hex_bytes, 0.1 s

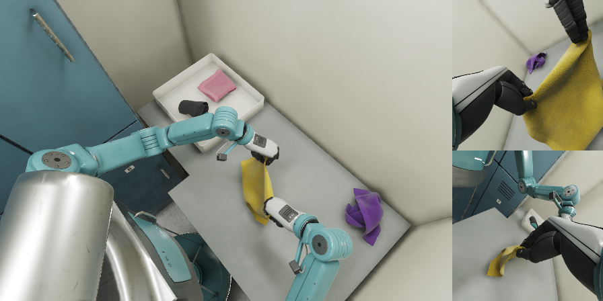R 77 766 158, -16 97 18, -63 -24 74, 0, tips 20 35 126, 21 50 125, 6 47 126. L 80 779 328, 14 99 -3, -96 14 22, 0, tips 15 -34 124, 21 -49 125, 5 -48 125. Base. Camera 1744, -6 90 43, 100 7 0

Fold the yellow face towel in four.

79A80E7AF7D0807814FFF8008008008008008008008008007C180B79983B7EE767FFF800800800800800800800800800800800800
